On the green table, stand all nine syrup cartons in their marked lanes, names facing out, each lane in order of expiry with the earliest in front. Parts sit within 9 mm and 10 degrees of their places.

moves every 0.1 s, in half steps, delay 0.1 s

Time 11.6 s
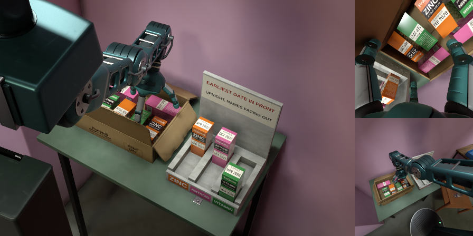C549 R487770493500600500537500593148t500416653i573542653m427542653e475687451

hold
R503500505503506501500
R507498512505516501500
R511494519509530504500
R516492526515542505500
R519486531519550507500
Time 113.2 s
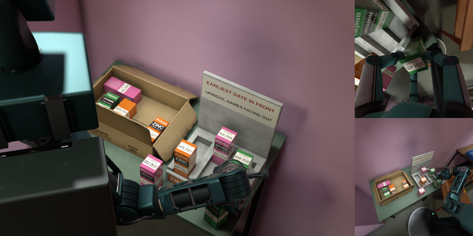C549 R537776416489599513471509405050t500467652i527516652m470517652e476741392

Ri491495497m512488495
Rm512488495
Rm512488495
Rt500509498i493496498m509491497
Rt500503499i498499499m503497499
Rt500499500i501500500m499500500
Rt500499500i501501500m499501500
Rt500498500i502501500m499501500
Rt500498500i502501500m498501500
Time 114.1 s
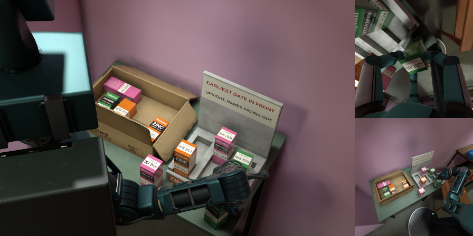C549 R537776416489599513471509405053t500464652i528516652m468518652e476741392

Rt500497500i503502500m497502500
hold
Ri504502500m499500500
Rt500499500
R500496500
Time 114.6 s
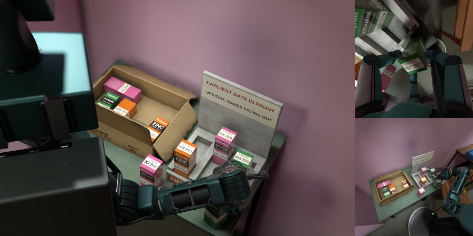C549 R537776416489599513471509405060t500461652i532519652m466520652e476741392

R500482500
R500468500
R504462502500496496500
R508464504497488492500i501500500
R514470507491478485500
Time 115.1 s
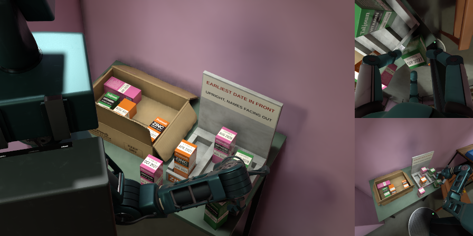C549 R538770416491599512473509404062t500461652i534519652m466520652e478740392

R517476509487468479500
R523484513486458471500
R529488516482450465500
R529494516480446463500
R529498516480446463500
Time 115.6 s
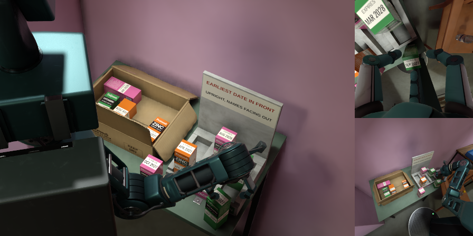C549 R545765419514599499511498401062t500461652i534520652m466520652e481739396

R529502516482448463500
R527506516482446463500
R523510515480444465500
R521510513478444467500
R517508513478444467500
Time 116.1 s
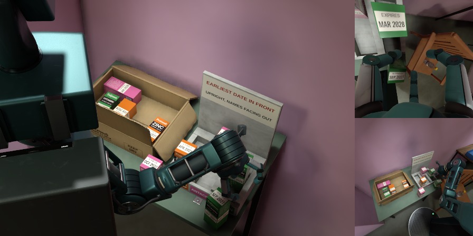C549 R553766423547588498552470420062t500461652i534520652m466520652e477740399

R515506511478442469500
R515500509478442471500
R515496509478442471500
R517492509478442471500
R515488509476442472500
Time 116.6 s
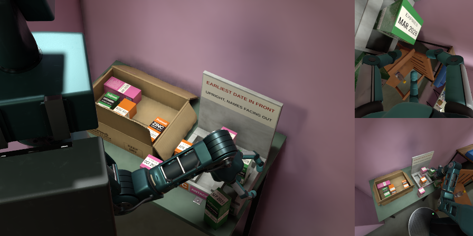C549 R558766426568572513571439464062t500461652i534520652m466520652e473742398

R514486507474442474500
R512486507473442476500
R508488504473442478500
R502490500471440480500
R494494496471438482500
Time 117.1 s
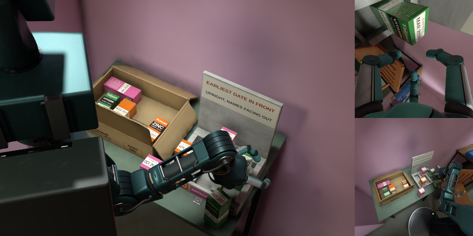C549 R561763428570562535560422518062t500461652i534520652m466520652e473742398

R488496493471440486500
R483498489469440488500
R481500489469440490500
R479502489466440494500
R479502489466440494500
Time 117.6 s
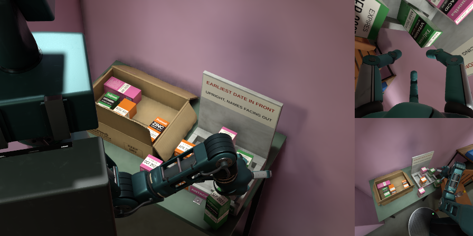C549 R557762426552567553526429565062t500461652i534520652m466520652e474742397

R477504489466440496500
R477504489466440496500
R477504491466440496500
R477504491466440496500
R477502491466440496500
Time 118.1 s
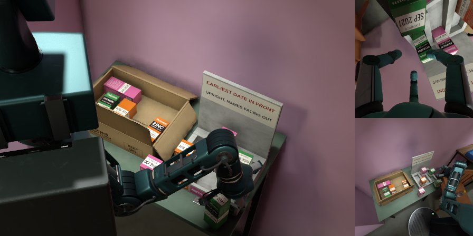C549 R550763423525583550480454586062t500461652i534520652m466520652e476741398

R479500491466440496500
R479500491466440496500
R479500491466440496500
R477500491466440496500
R478500493466442496500
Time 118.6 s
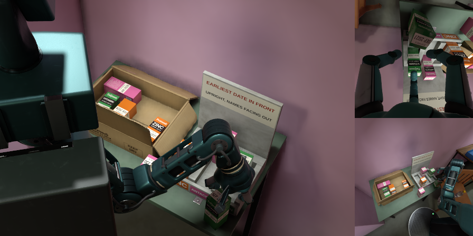C549 R543764420505595530432481571062t500461652i534520652m466520652e474741400

R481502491468444496500
R480506493472450496500
R484510493476458497500
R488516495480468499500
R492518498488478499500
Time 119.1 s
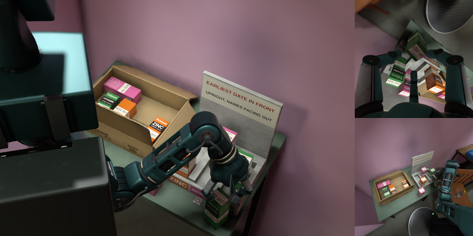C549 R539766417500600505407499536062t500461652i534520652m466520652e469743401

R494520498494488500500
R498514500
R500506500
R500500500500500500500
hold
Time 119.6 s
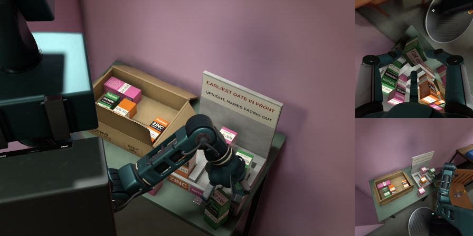C549 R538769416500600500404500529062t500461652i534520652m466520652e467744401

R500502500
R500510502500502500500
R500520504
R500524502500502500500
R500524500
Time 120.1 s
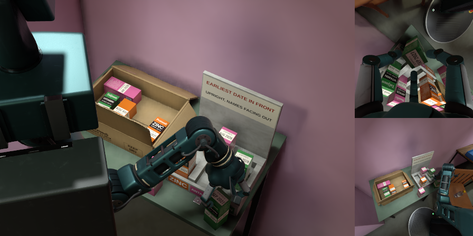C549 R538773417500600500405500530062t500461652i534520652m466520652e466744400

R500520500
R500516500
hold
R500502500
hold
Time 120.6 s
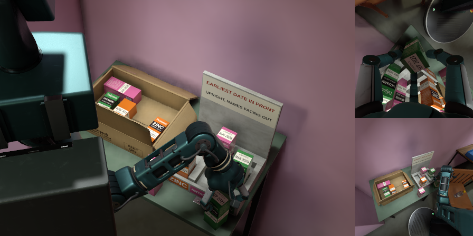C549 R538776417500600500405500530062t500461652i534520652m466520652e464745400

Rt500505500i496498500m504498500
Ri492495500
Rt500505500i495497500m504498500
Rt500502500i496498500m499500500
Rt500503499i498499499m503498499
Rt500507498i492496497m509495497
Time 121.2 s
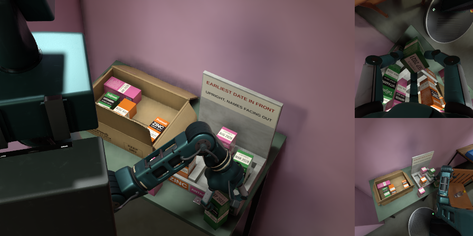C549 R538776417500600500405500530054t500465653i530517652m468519652e464745400

Rt500511496i487493495m515491495
Rt500511497i487493496
R500492500
R500478500
R500468500
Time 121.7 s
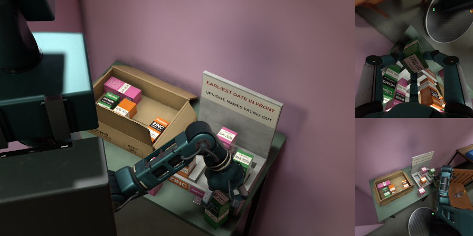C549 R538774417500600500405500530050t500466652i527516652m470517652e465744400

R500470500m513492496
R500478500
hold
hold
hold
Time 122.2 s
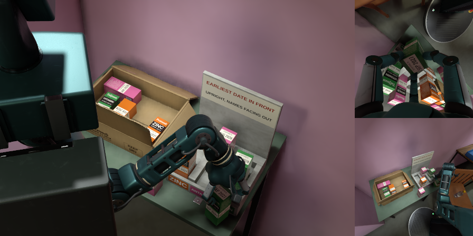C549 R538770417500600500405500530049t500466652i527515652m470517652e467744401

R500484500498496502500
R502466502496490502500
R507452510496486502500m512491496
R511448519498482502500m512491496
R520450533500478500500i490494497m512491496
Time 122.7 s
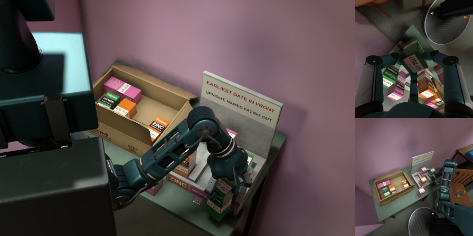C549 R539761419499600498402500520049t500466652i527515652m470517652e472742403

R527460546502478498500m512491496
R531472548504480498500m512491496
R527484544504482498500i490494496m512491496
R520502531504488498500m512491496
R511516521502492500500m512490496
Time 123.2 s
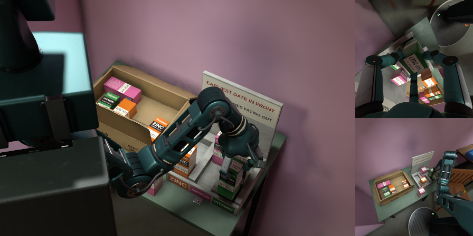C549 R546755430501600500400501503049t500466652i527515652m470517652e480737408

R505522508m512490496
R502520502m512490496
R500512500m512490496
R498504500m511490496
Rm511490495
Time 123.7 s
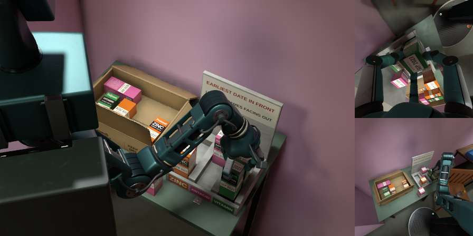C549 R547759431500600500400500502049t500466652i527515652m470517652e479738408

Rm511490495
Rm511490495
R504502506502500498500m511490496
R507506510i491494496m511489496
R505510508m511489496
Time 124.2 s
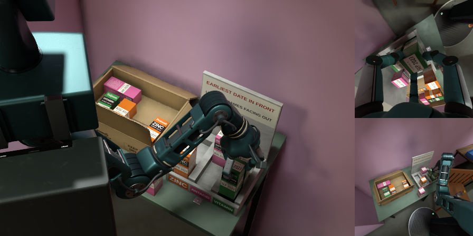C549 R547760432501600501400501502049t500466652i527515652m470517652e479738408

R502514504t500511497m511489496
R500518500m511489496
R498518500i491494497m511489496
R498518500i491494497m511489496
R498518498i491494497m511489496
